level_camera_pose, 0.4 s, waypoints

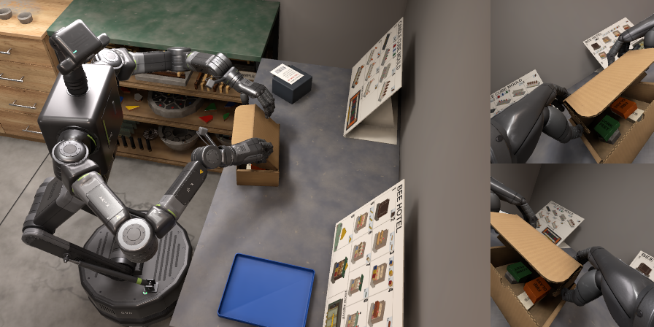R 22 1121 1023, 37 86 34, 83 -47 29, 44, tips 16 18 125, 24 77 125, 6 76 125, -10 40 66, -22 39 60. L 32 1121 1216, 33 87 -38, -80 47 37, 44, tips 15 -18 124, 21 -77 125, 4 -76 125, -12 -77 122, -28 -79 109. Base. Camera 1250, -1 75 66, 100 2 0
R506780506537586534583453529044t500500500i500500500m500500500r500500500l500500500 L508780554533587462420547537044t500500500i500500500m500500500r500500500l500500500 B500500500

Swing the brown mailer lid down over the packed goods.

R504783506544582537579445528044t502500500i499500500m501499500r500500499 L507783554539582458424554535045t502500500i499502500
